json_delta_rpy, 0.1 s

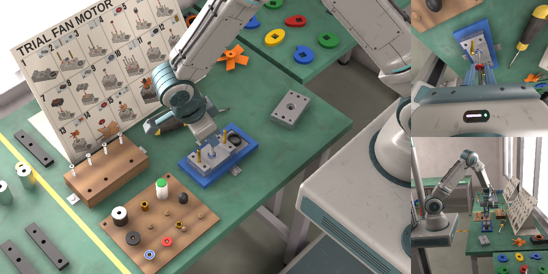R 404 233 96, -10 -35 -93, 96 -27 0, 20. Base. Camera -168 802 1117, 45 -43 -78, -69 -72 0

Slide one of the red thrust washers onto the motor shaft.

{"arm": {"position": {"x": 0.2, "y": -0.2, "z": -11.9}, "grip": 0.00}}
